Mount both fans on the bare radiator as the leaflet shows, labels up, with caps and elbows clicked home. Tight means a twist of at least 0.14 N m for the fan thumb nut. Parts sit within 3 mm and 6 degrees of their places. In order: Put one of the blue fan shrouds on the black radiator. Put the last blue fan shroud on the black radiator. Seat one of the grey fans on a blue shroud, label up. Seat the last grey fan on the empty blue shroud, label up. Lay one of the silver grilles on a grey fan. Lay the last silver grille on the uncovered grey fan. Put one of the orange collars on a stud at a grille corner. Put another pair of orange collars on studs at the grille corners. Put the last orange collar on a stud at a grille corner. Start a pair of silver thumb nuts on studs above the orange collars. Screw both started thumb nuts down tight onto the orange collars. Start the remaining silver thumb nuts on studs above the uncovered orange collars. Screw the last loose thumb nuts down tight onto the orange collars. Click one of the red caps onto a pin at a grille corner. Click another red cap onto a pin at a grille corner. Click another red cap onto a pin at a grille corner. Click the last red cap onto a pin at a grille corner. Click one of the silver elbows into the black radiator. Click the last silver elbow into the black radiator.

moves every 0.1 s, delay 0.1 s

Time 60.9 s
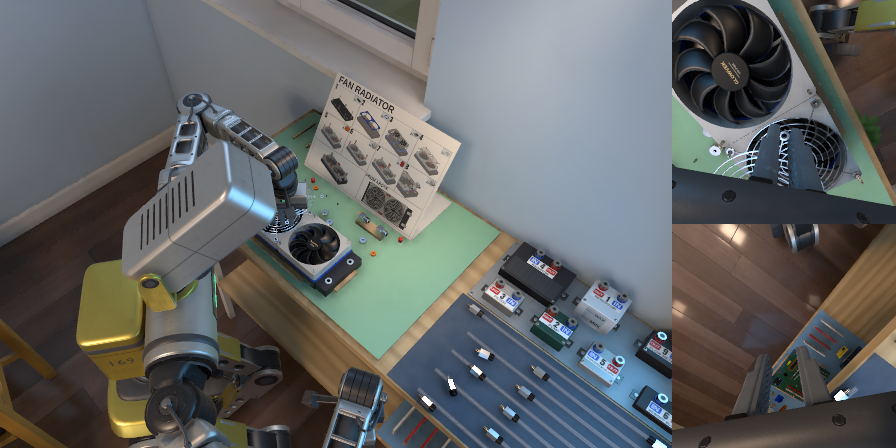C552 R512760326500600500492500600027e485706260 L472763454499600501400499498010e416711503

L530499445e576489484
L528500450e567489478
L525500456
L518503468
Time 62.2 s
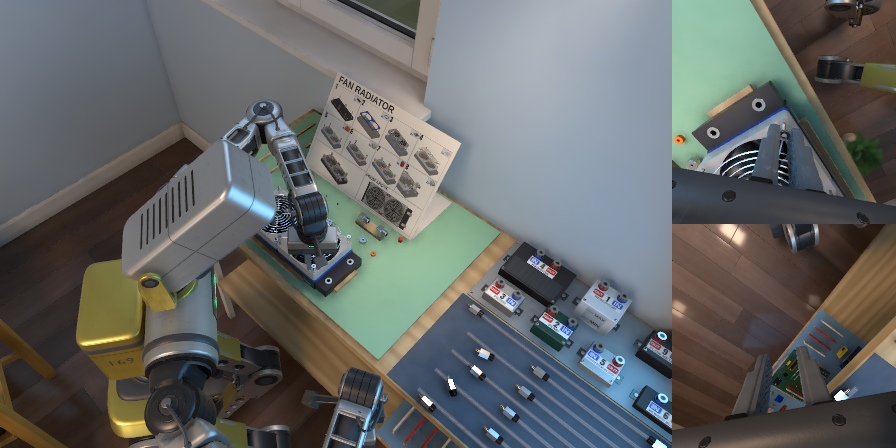C552 R512760326500600500492500600027e485706260 L489764425500600500400500498010e460707491

L500511500
L500512500
L500512500
L500512501
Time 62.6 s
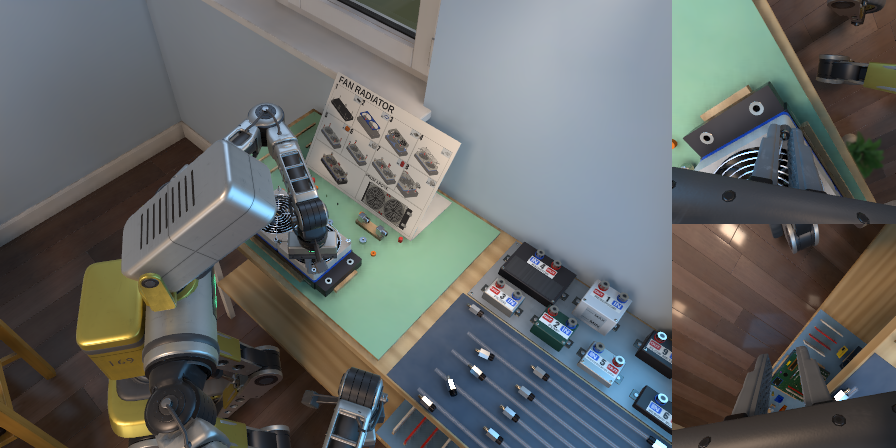C552 R512760326500600500492500600027e485706260 L489770425499600501400499497010e461710491

L500512501
L499513501500500502500
hold
L499510501
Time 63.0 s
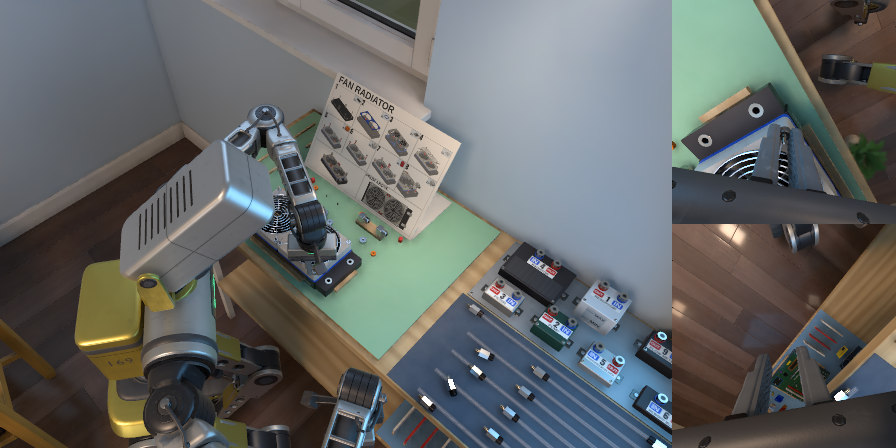C552 R512760326500600500492500600027e485706260 L489771425501600501400501497010e461710491

L499507501
L500504501
L500502501
L500501500
hold
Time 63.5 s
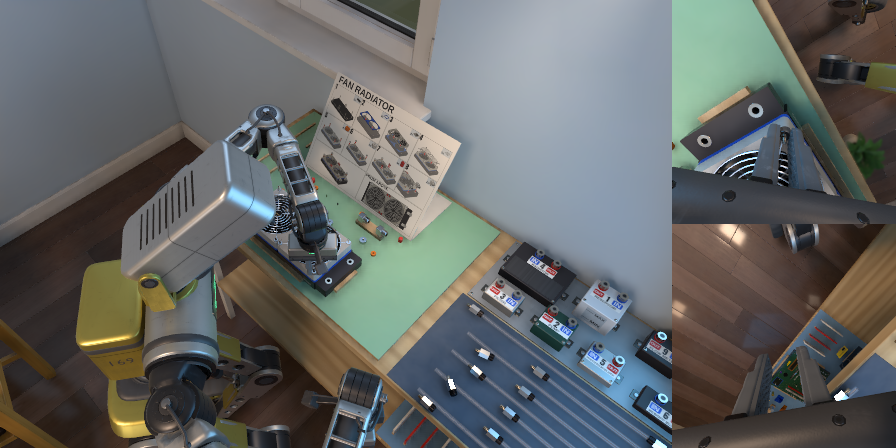C552 R512760326500600500492500600027e485706260 L489771425500600501400500497010e461710491

hold
L499501501500500500512
hold
hold
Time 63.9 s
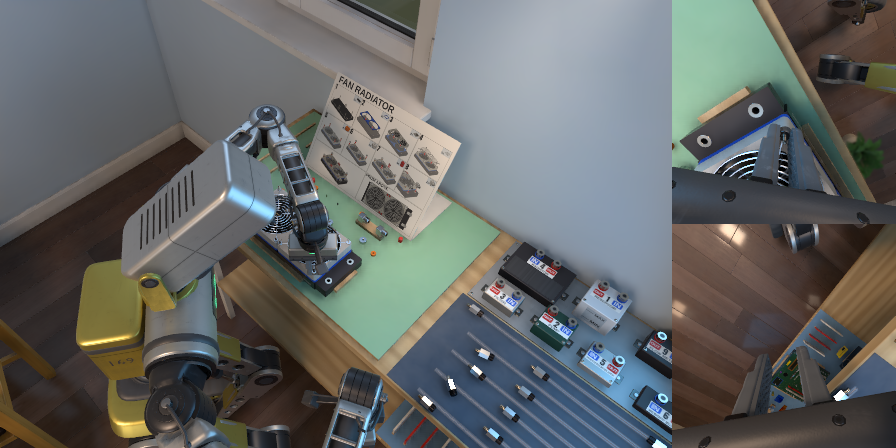C552 R512760326500600500492500600027e485706260 L489771425499600501400499497012e461710491

L501501500
L501498500
L501491500499500500500
L503485503499501500500
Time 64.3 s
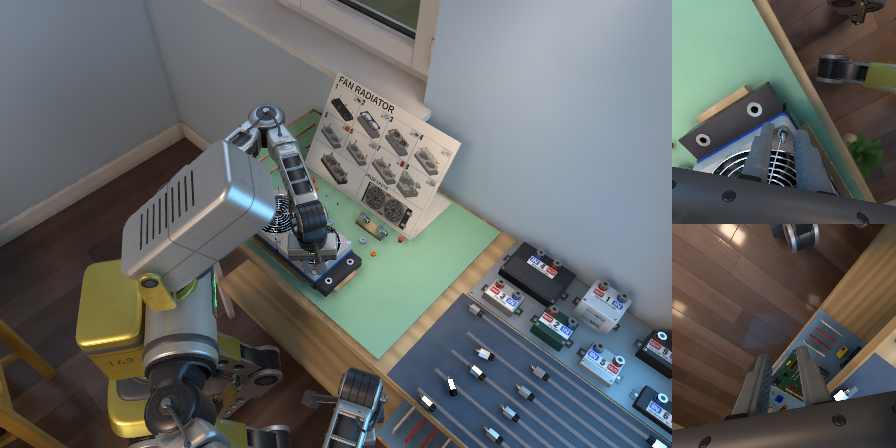C552 R512760326500600500492500600027e485706260 L489771425499600501400499497022e461710491

L506483510499502500500
L512486522500505500500
L520492536500511500500
L527497547500516500500e477498512
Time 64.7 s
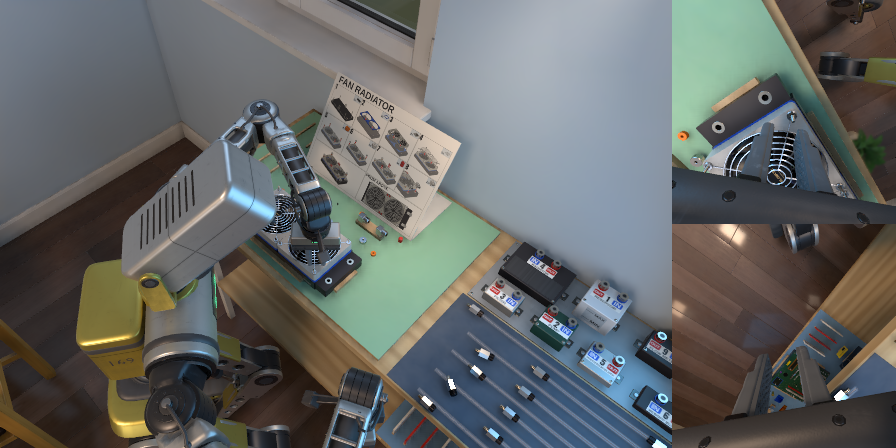C552 R512760326500600500492500600027e485706260 L491764430499600500400499501022e457708493

L530500553500519500500
L531501555500520500500
L531504556500520500500
L531509556501520499500
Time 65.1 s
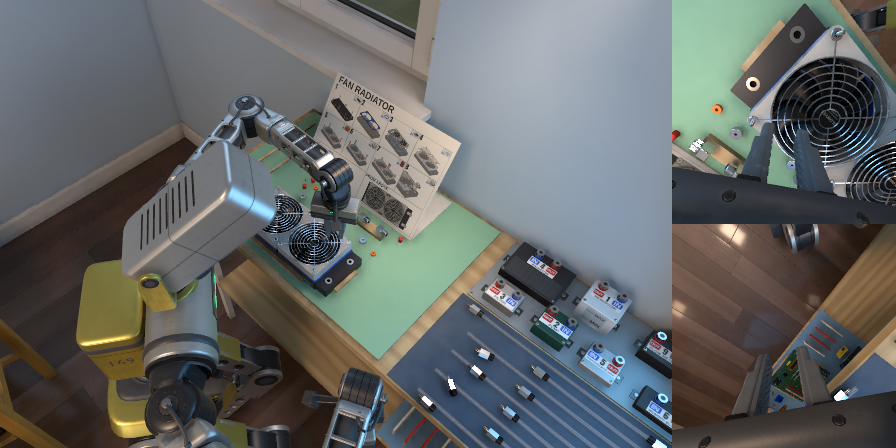C552 R512760326500600500492500600027e485706260 L502763448499600500403499522022e448708497

L530515554501519499500
L528519550501518500500
L526522544501516500500
L520520534501512499500
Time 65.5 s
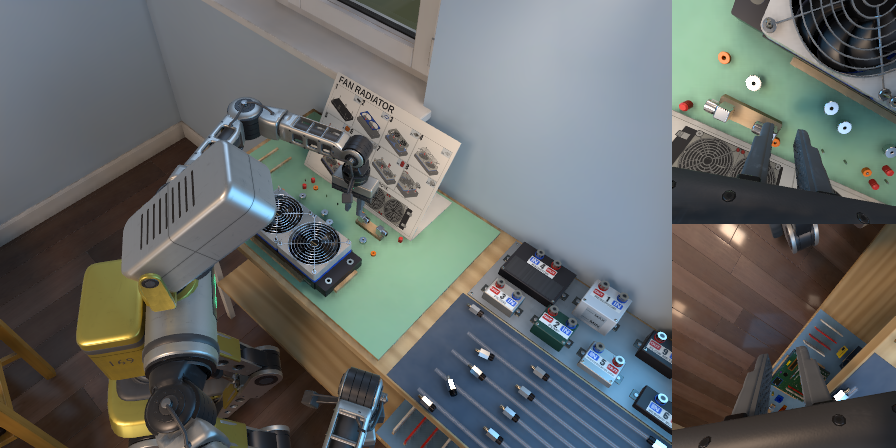C552 R512760326500600500492500600027e485706260 L516769474499600500414499551022e448711497

L512517520
L506512508
hold
hold
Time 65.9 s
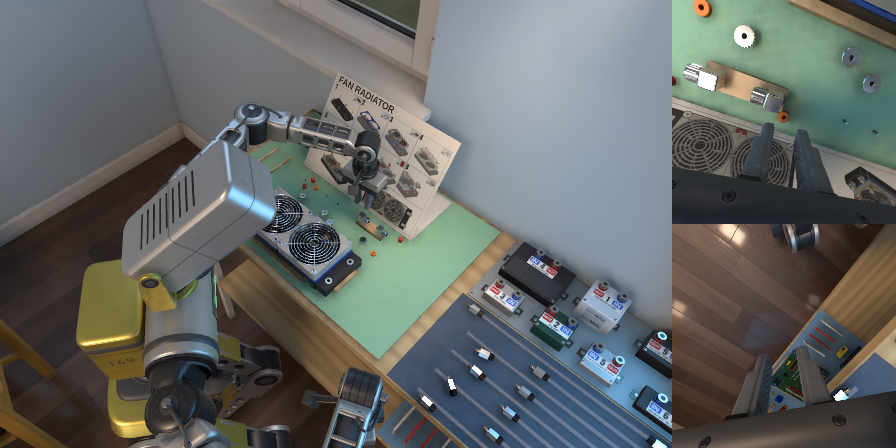C552 R512760326500600500492500600027e485706260 L521776484500600501420499560022e451713496

L500500500
hold
L500503500
L500508500
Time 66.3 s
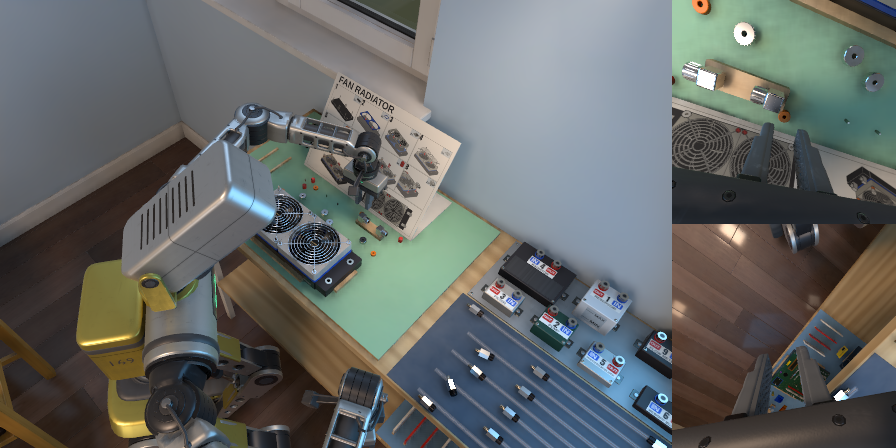C552 R512760326500600500492500600027e485706260 L522776484500600501420499560022e451713496

L500514500
L501520501
L501520501e505502498
L500517500e502502499
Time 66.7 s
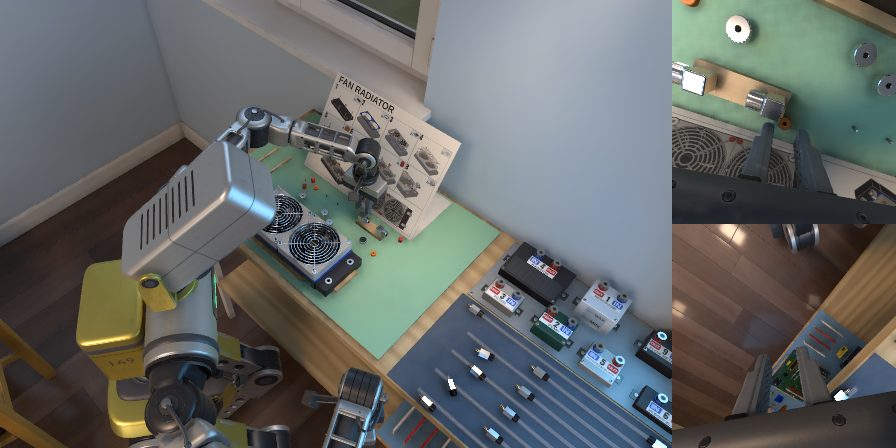C552 R512760326500600500492500600027e485706260 L522782485500600501420499560022e451715496

L500509500
hold
hold
L500500500500500500478
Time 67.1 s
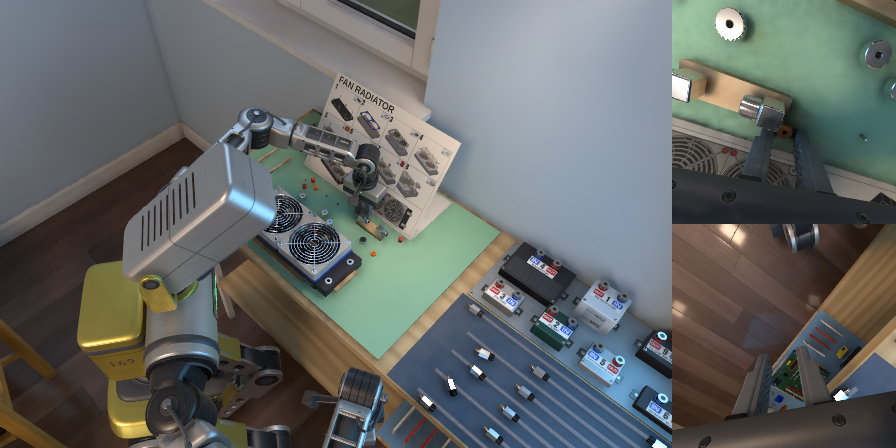C552 R512760326500600500492500600027e485707260 L522786485500600501420499560022e452716496

hold
hold
hold
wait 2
L501493500
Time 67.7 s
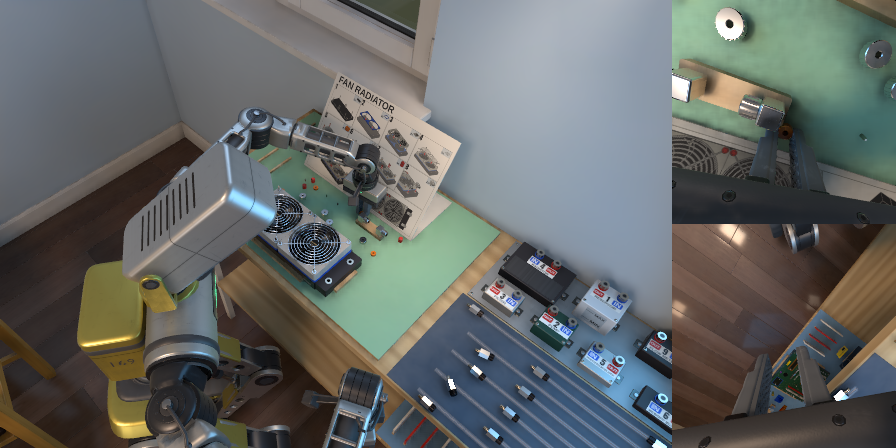C552 R512760326500600500492500600027e485707260 L522786485500600501420499560014e452716496

L500485499
L500476499
L499472498
L498477494
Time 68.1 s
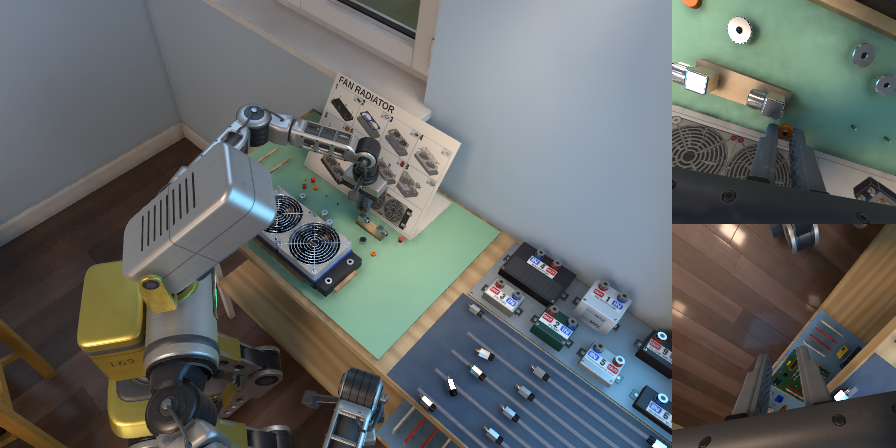C552 R512760326500600500492500600027e485707260 L522781484500600501420500560014e451714496

L496485488
L493487475
L489484463
L486481452
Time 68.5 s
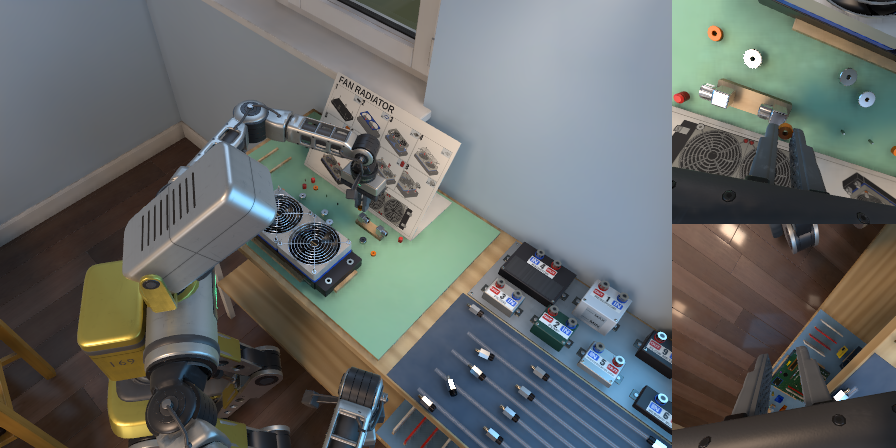C552 R512760326500600500492500600027e485707260 L519772477500600501420499560014e450712496

L484479447
L485481449499501501500
L486485456e511491494
L490493469
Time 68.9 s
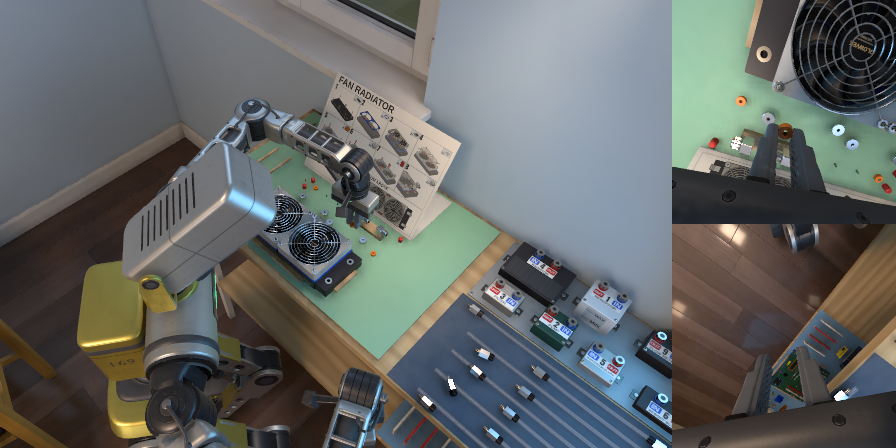C552 R512760326500600500492500600027e485707260 L513764455500600501420499560014e453709495

L494500482
L498504492
hold
hold
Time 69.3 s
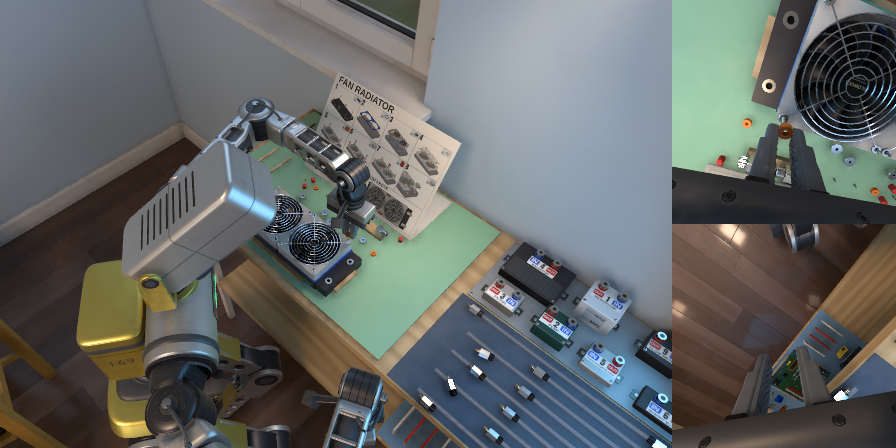C552 R512760326500600500492500600027e485707260 L511763448499600500420499560014e455708494

L500501500
hold
hold
L500504500
L500508500
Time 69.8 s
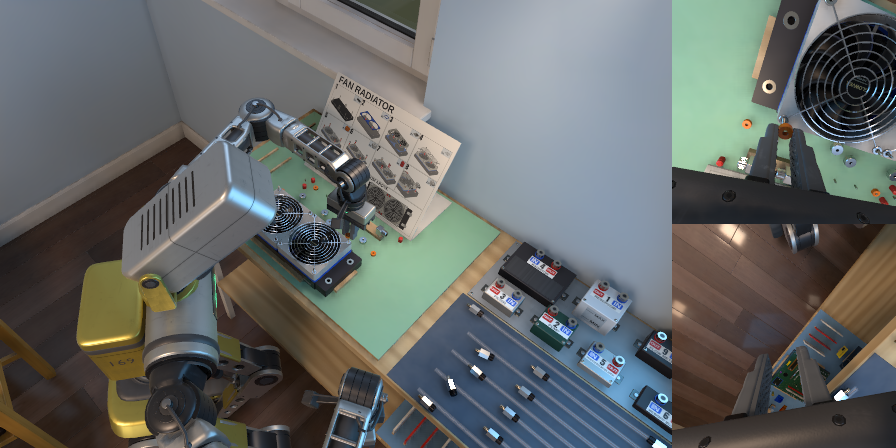C552 R512760326500600500492500600027e485707260 L511764448499600500420499560014e455708494

L501511500
L501511499
L500510499
L500509500
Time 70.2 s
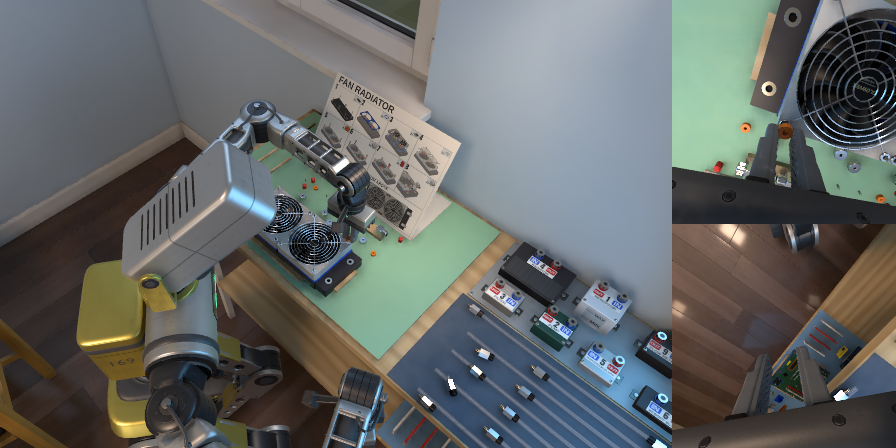C552 R512760326500600500492500600027e485707260 L511768448499600500420499560014e456709494

L500506501
hold
hold
L500505500
L500509500
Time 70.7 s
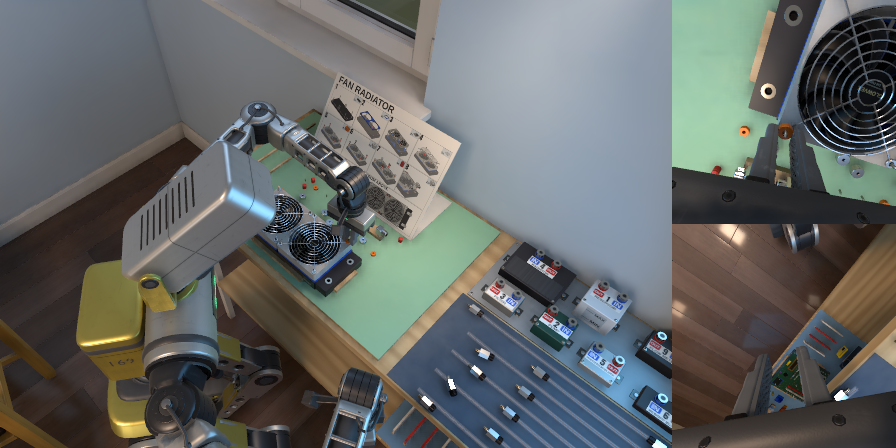C552 R512760326500600500492500600027e485707260 L511770448500600500420499560014e456710494

L500513500
L500516500
hold
hold
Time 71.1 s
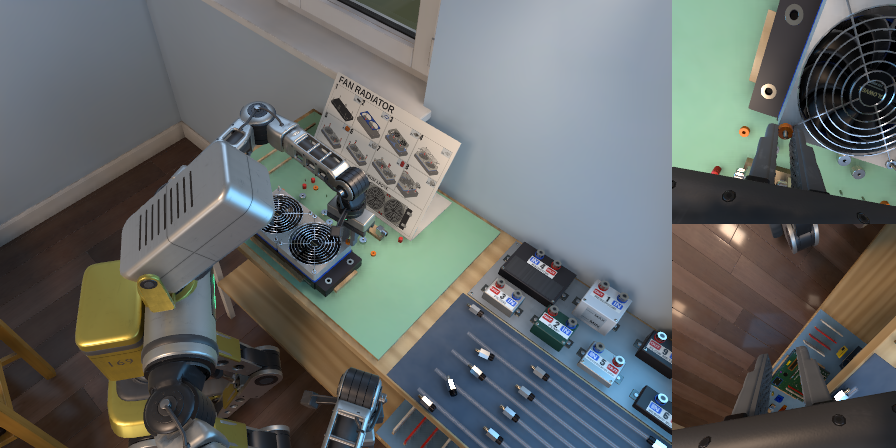C552 R512760326500600500492500600027e485706260 L511770448500600500420500560014e456711494

L499511501
L499507501
L500504500
L500501500
L500500500
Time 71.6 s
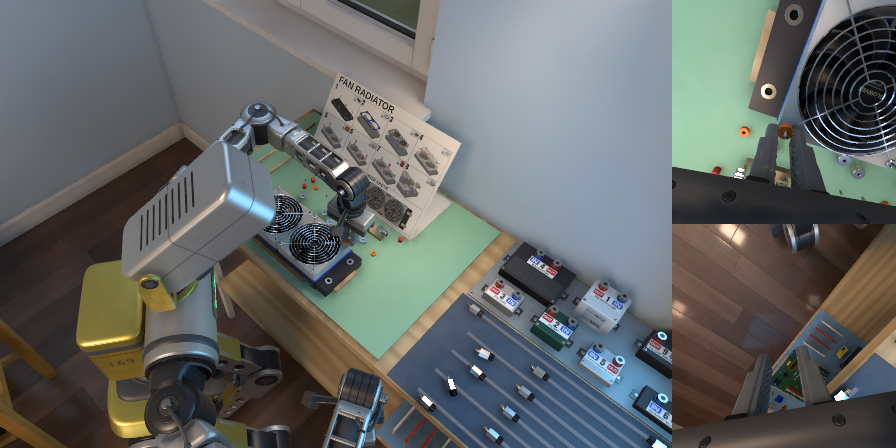C552 R512760326500600500492500600027e485707260 L511770448500600500420500560014e456711494

hold
hold
L500500500500500500513
hold
hold
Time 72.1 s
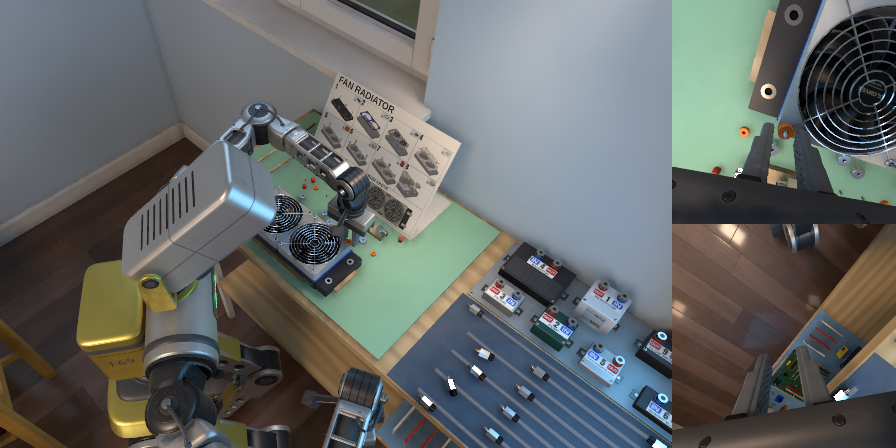C552 R512760326500600500492500600027e485707260 L511770448499600500420499560027e456711494

hold
L500499500500497500500
L500496500500492500500
L500491500500482500500
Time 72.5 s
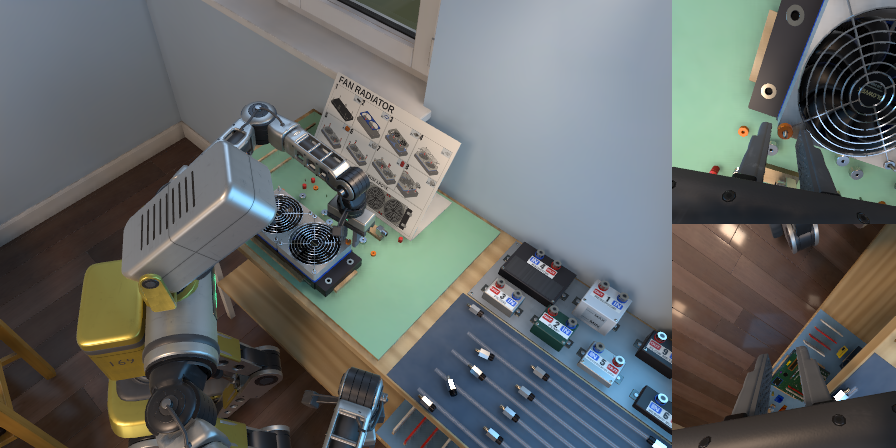C552 R512760326500600500492500600027e485707260 L511770448499600500418499558027e456711494

L500487500500470500500
L500484500500463500500e499490500
L500482500500461500500
L500485500500466500500
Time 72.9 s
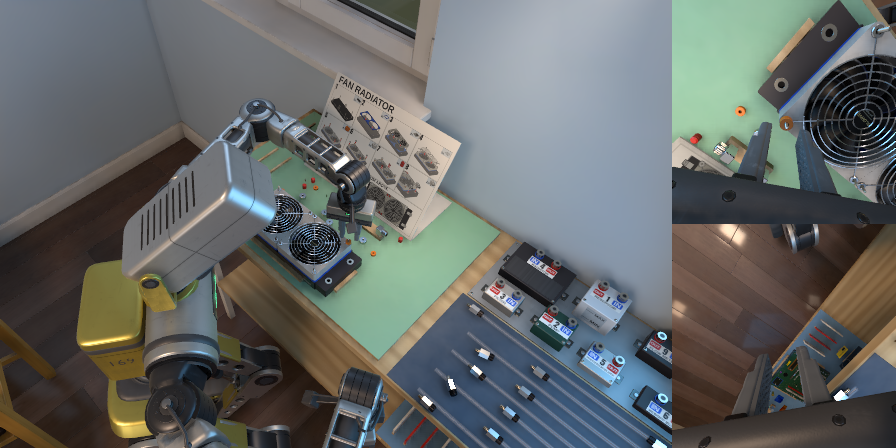C552 R512760326500600500492500600027e485707260 L511764448499600500402499517027e456708494

L500490500500476500500
L500495500501486500500
L500498500
L500500500500499500500
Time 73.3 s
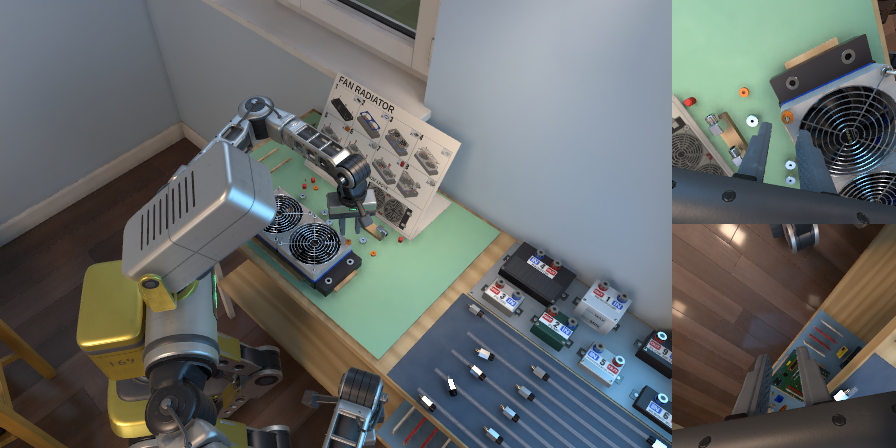C552 R512760326500600500492500600027e485707260 L511760448499600501401499486027e455706494

hold
L500500500
B500500503
B500500512
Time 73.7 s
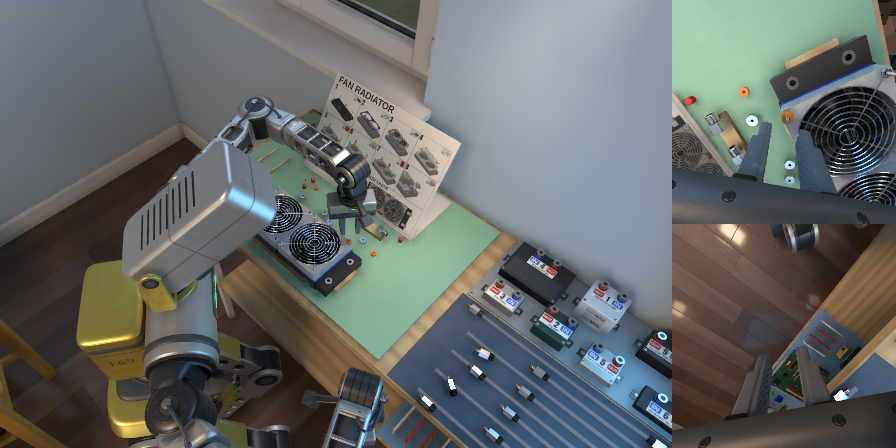C552 R512760326500600500492500600027e485707260 L511760448499600500401499486027e455706494

B500500525
R500500501 L500500501 B500500538
B500500549
B500500559
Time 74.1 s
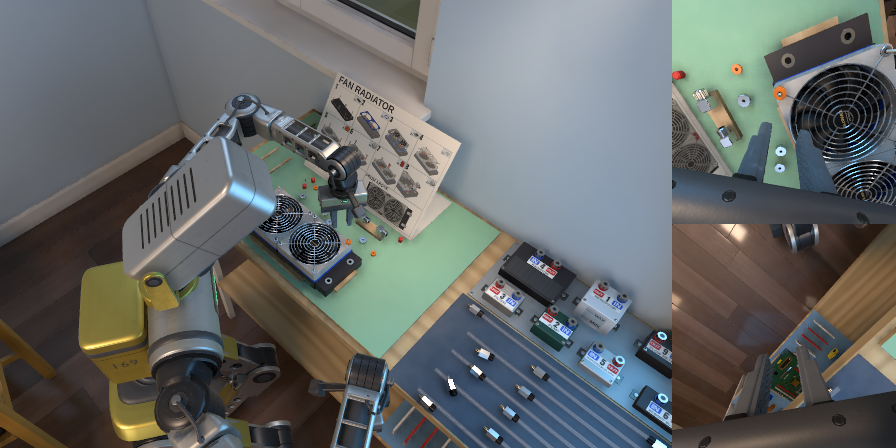C552 R515760333500600500485500599027e492707264 L506760454499600500402499480027e447706496

R500500501 L499500501 B500500567
B500500574
B500500577
B500500578
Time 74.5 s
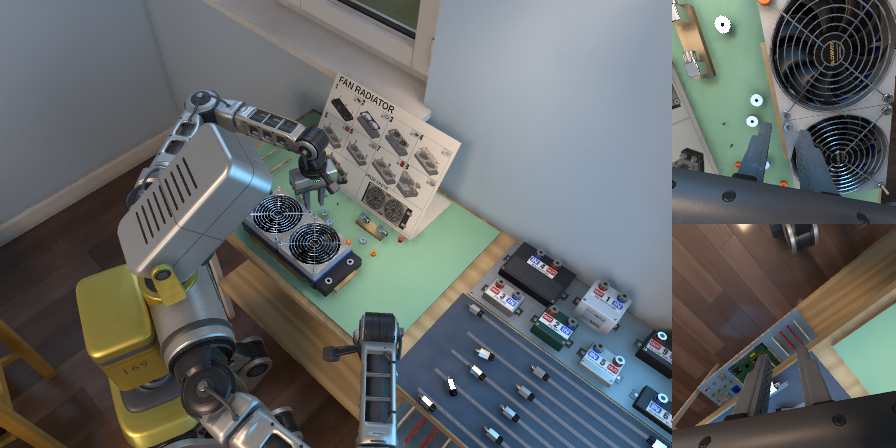C552 R521760356500600500464500593027e511707281 L485760472499600500409499459027e423706499

B500500577
B500500573
B500500567
B500500560
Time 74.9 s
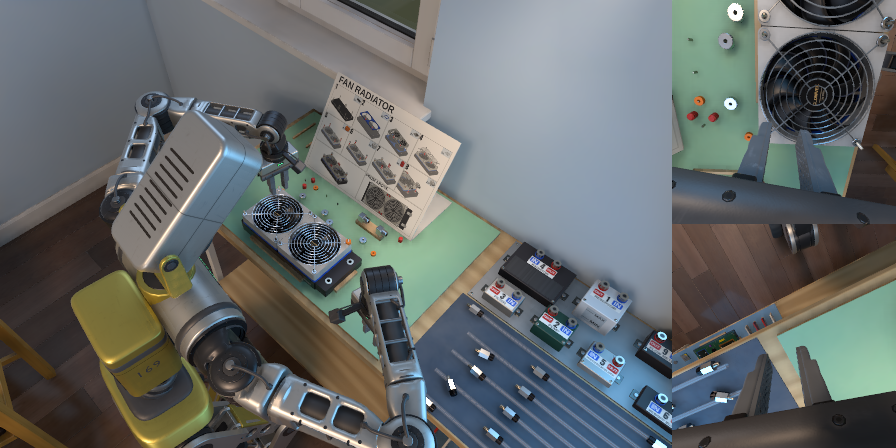C552 R522760376500600500446500584027e529707305 L464760483499600500419499442027e394706497

B500500550
B500500538
R501500499 L501500499 B500500526
B500500513
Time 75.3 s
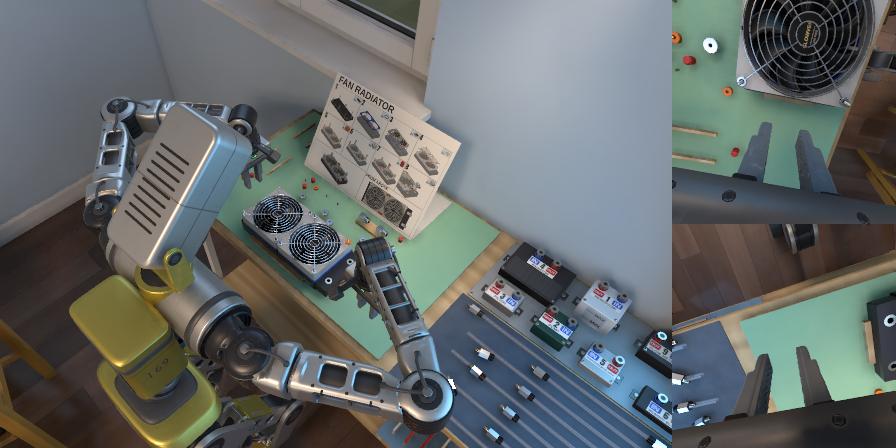C552 R520760392500600500434500575027e538707322 L446760489499600500429499430027e375706492

L502500500
L501500500
hold
hold
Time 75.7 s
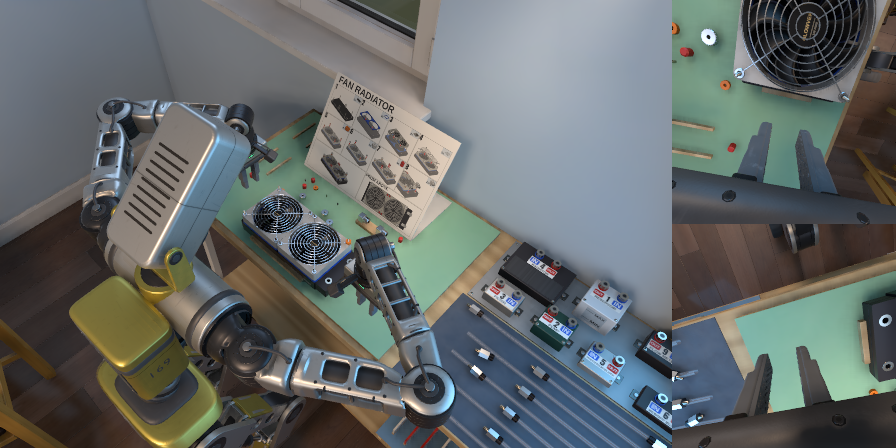C552 R520760394500600500432500574027e539707325 L444760490499600500430499428027e373706491

R501502507 L506501502
R502504517 L514502506500500499500
R505508532500499500500 L526503511
R507511546500498500500 L536504516
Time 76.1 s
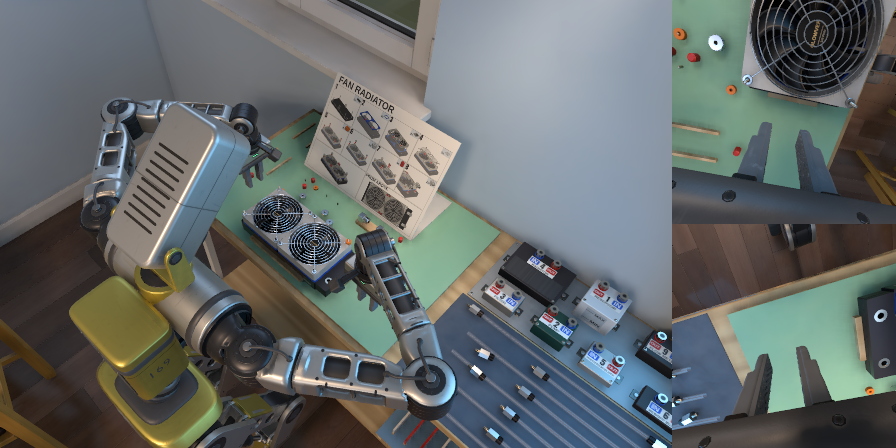C552 R521761399500600500432500573027e540707328 L448761491500600500430500428027e375706492

R508514556500498500500 L546507520
R509515562500498500500 L551510523
R509515564500498500500e495504560 L552515523
R508515563501498500500e490503558 L551519522
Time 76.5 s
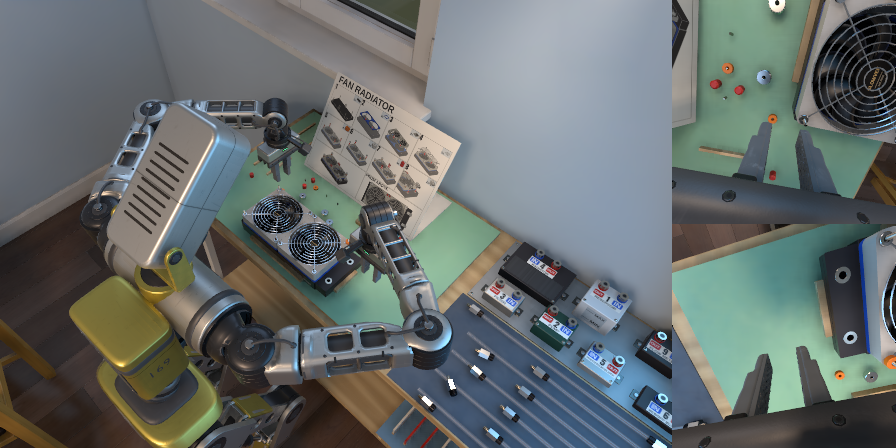C552 R524766420500600499430500572027e542708350 L465763499500600499430499428027e393708492

R508515559501498500500 L545523519
R507516552501498500500 L537523516
R505515536 L524520511
R503512519 L512515505
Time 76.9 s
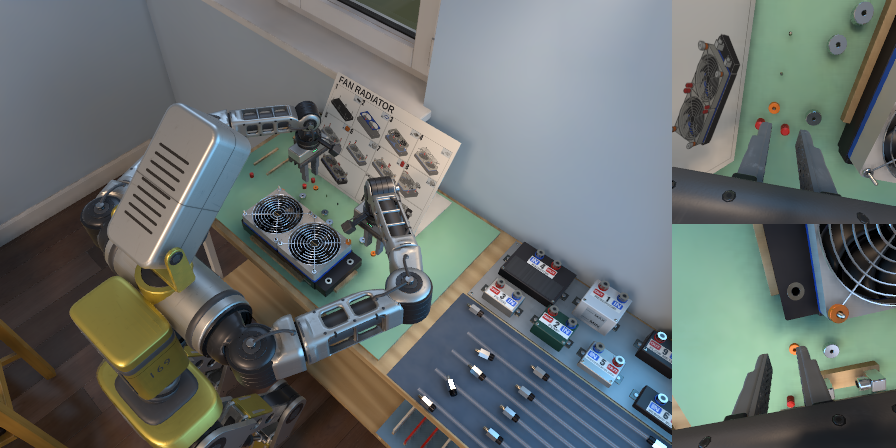C552 R527773446499600499428500569027e536711373 L485773508500600499430499428027e415713485

R502507507 L504507502501499500500
L501502501
hold
R500500500
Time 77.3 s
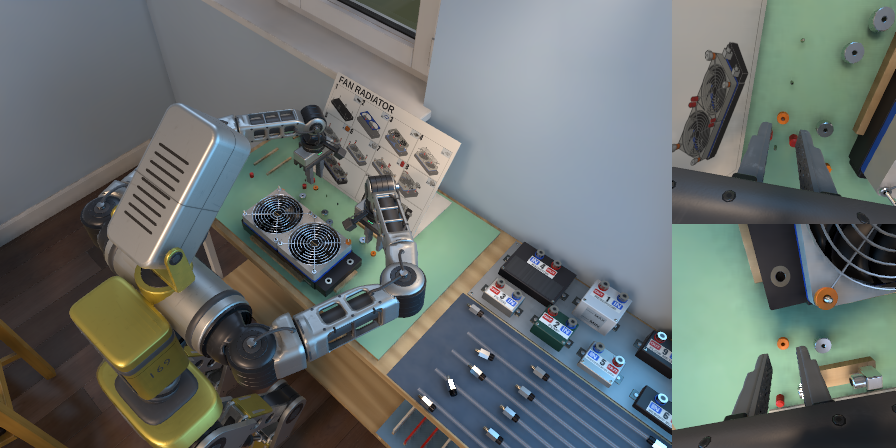C552 R527776449500600500428500569027e534713378 L487776508500600500431499428027e420715483

R500501500 L500501500
R500505500 L500505500
R500511500 L500511500
R501518500 L501518500
R501521500 L501521500
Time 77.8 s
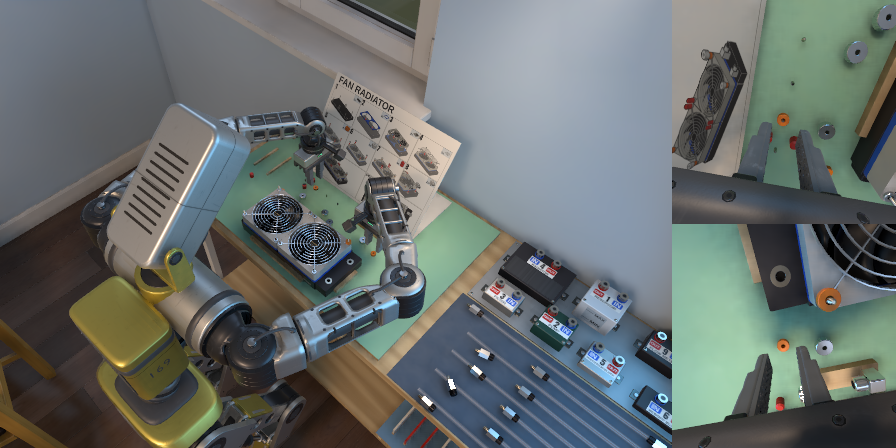C552 R527778449500600500428500569027e534714378 L487778508500600500431500428027e420716483

R500519500 L501519500
R500514500 L500514501
L500508500
L500503500
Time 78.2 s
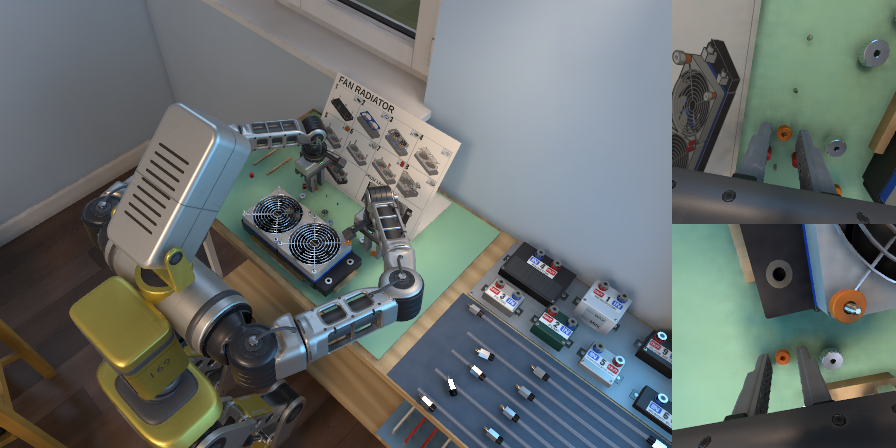C552 R528786449500600500428500569027e533718379 L487786509500600500431499428027e421720482

R500500500
R500500500500500499473 L500500500500500500473
hold
hold
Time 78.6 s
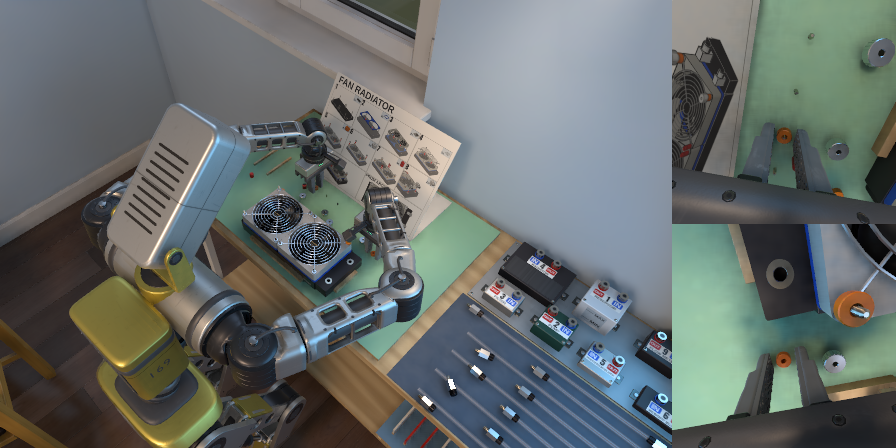C552 R528786449500600500428500569014e533718379 L487787509500600500431500428014e422720482

hold
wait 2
R500492500 L500492500
R499482499e502488497 L499483499
R493468495e504481494 L493474495
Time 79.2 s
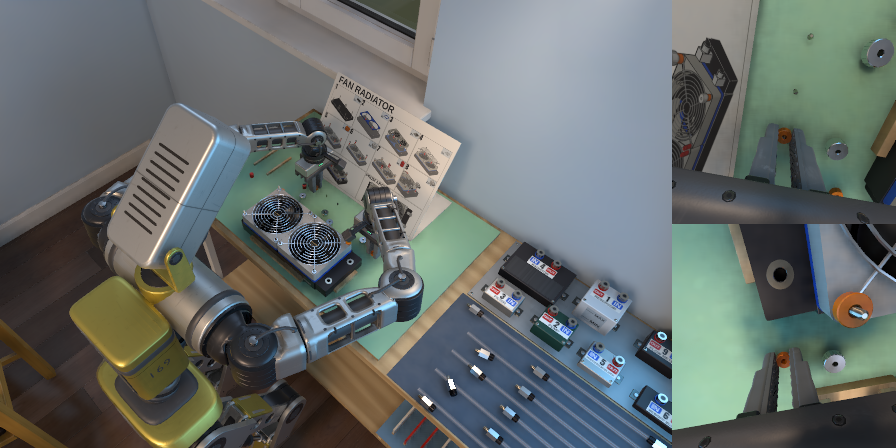C552 R528785449500600500428500569013e533718379 L487786508499600500431499428014e421720482

R484459490 L486470489
R472456484 L475465481
R462461476 L467464474
R452473470e505485486 L467468474e460479512
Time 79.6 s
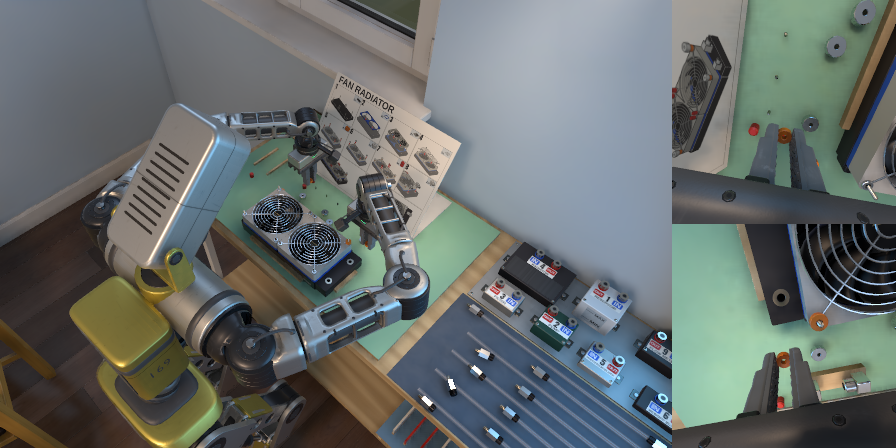C552 R521770445501600500428500569013e535709375 L482773504500600500431500428014e412713487

R446486466499500501500e503489490 L472476476
R446495466e501492495 L472487477
R451498469 L468495474
R463502477 L459497468
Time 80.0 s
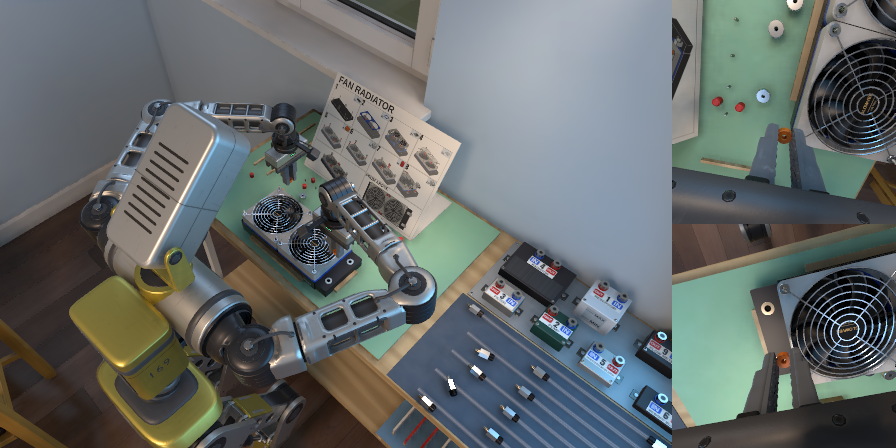C552 R500762432501600500428500569013e537704370 L469763493500600500431500428014e397707491

R477504486 L453498462
R489505494 L453498462
L457499465
R500502500 L469502475
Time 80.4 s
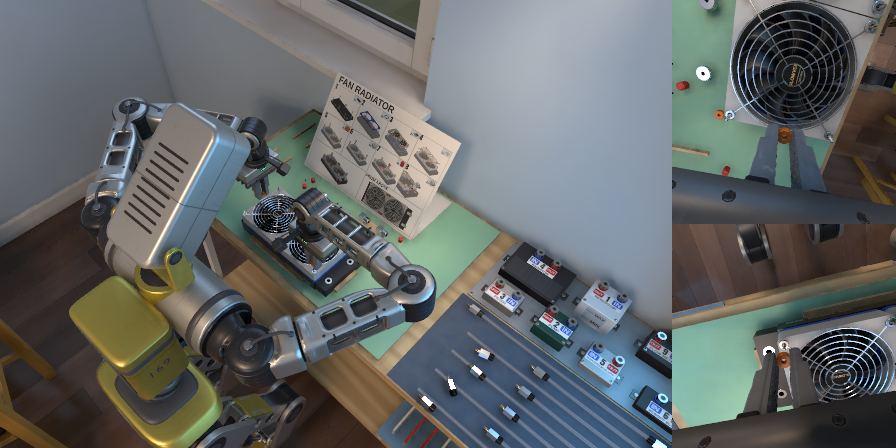C552 R489763425500600500428500569013e536704371 L450762478500600500431500428014e380706492

L481504485
L492504493
L497503498
L500502500
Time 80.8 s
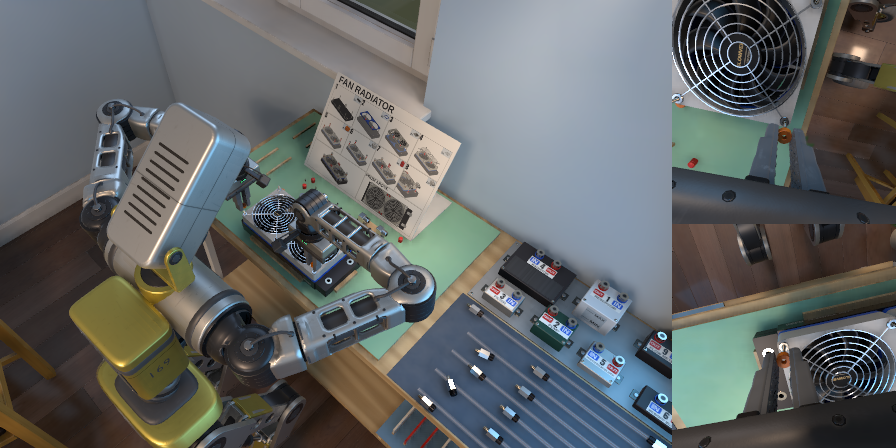C552 R489763425500600500428500569013e537704371 L441763471500600500431500428014e372707491

hold
hold
hold
R500504500 L500505500
R499509500 L500509500
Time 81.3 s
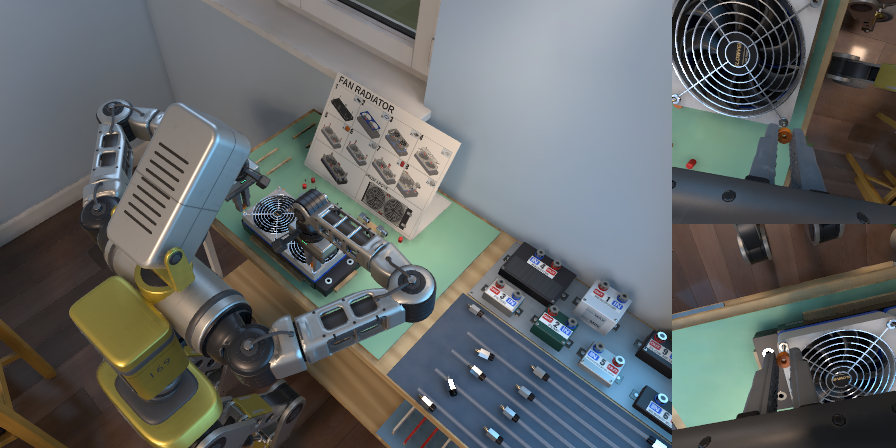C552 R489763425500600500428500569013e537704371 L441763471500600500431500428014e372708491

R499512500 L500512500
R500511500 L500511500
R500510500 L500510500
R500509500 L500509500e500499500
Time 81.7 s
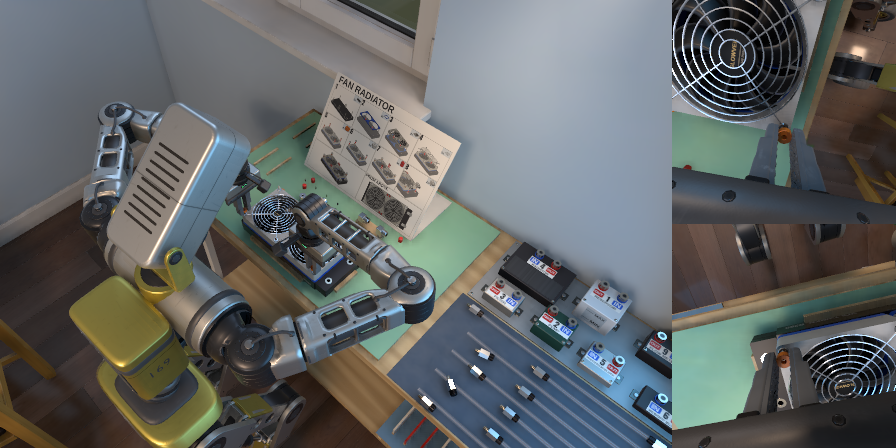C552 R489767425500600500428500569013e537707371 L441768471500600500431499428014e372709491

R500505500 L500506500e500498500
hold
hold
R500500500
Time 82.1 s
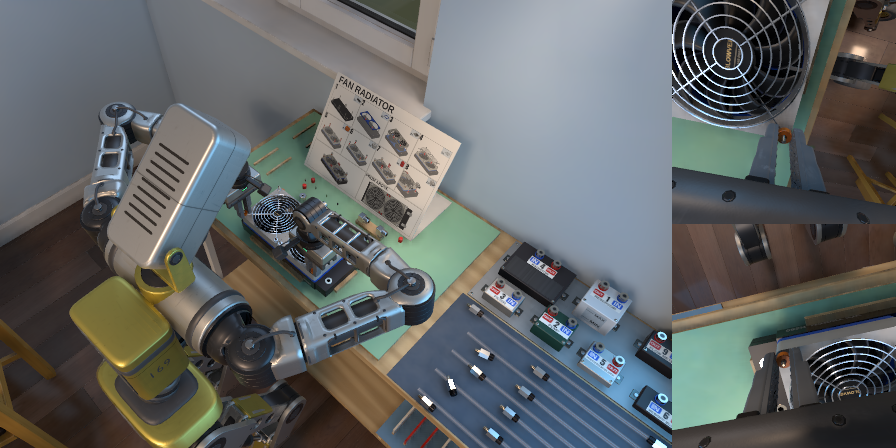C552 R489770425500600500428500569013e537708371 L441770471500600500431500428014e372709491

R500500500500500500514 L500500500500500500513
hold
hold
hold
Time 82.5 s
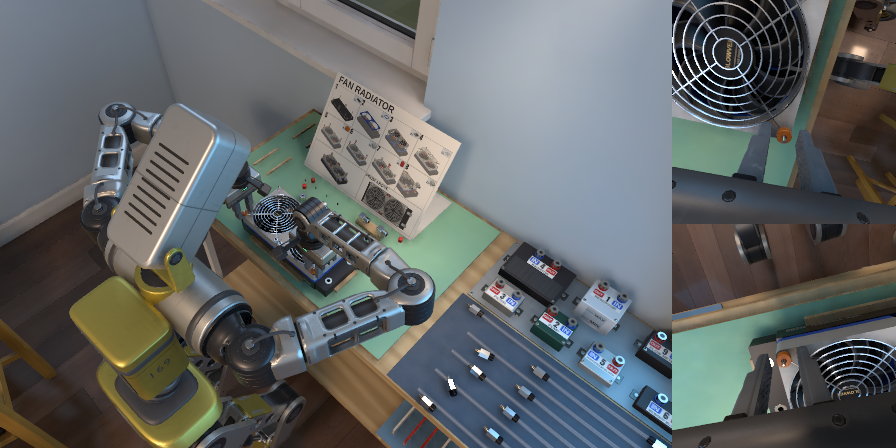C552 R489770425500600500428500569027e537708371 L441770471500600500431500428027e372709491

R500500500500499500500 L500499500
R500498500500493500500 L500492500
R500496500500484500504 L501485502
R500492500500470500500e501494498 L506481510
R500489500500458500500e500492499 L513482520
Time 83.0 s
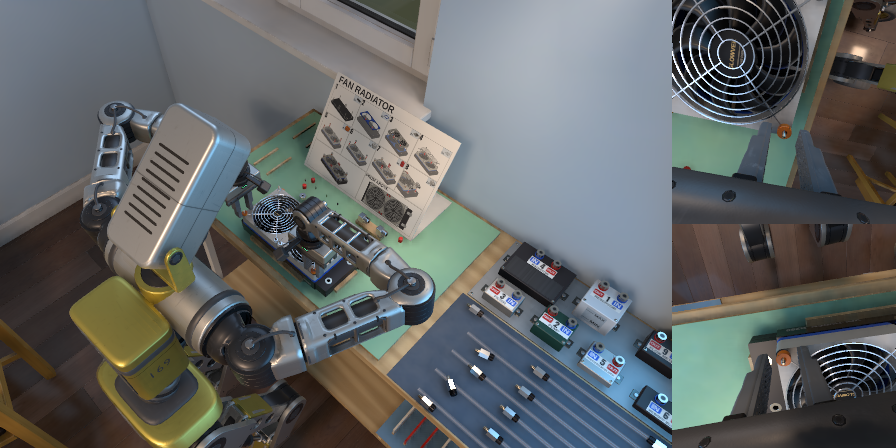C552 R489769425500600500421500561031e537708371 L441767471500600500431500428027e372708491

R501487500500451500500e499493500 L523488535
R500487500500448500500e500496499 L530495548
R500487500500449500500e500496499 L533504554
R500488500500452500500e500496499 L532511552
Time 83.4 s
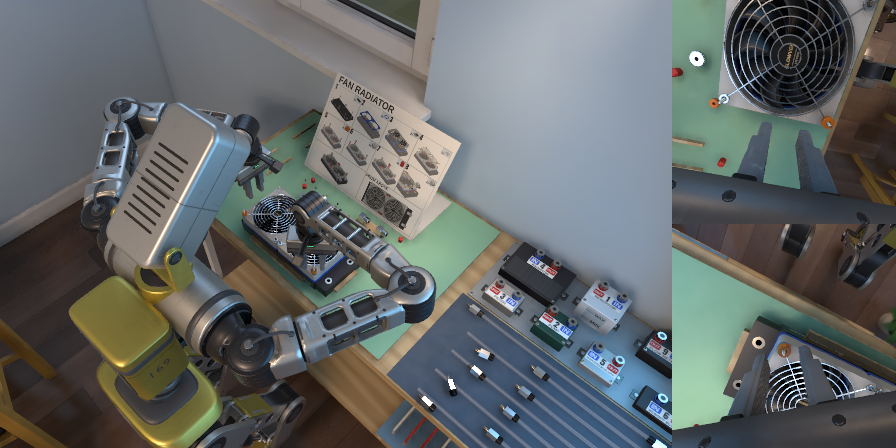C552 R489764425500600500400500498031e537705371 L450761485500600500431499428027e378706492

R500491500500464500500 L527523542
R500494500500476500500 L520532531
R500497500500488500500 L511531518
L505523509
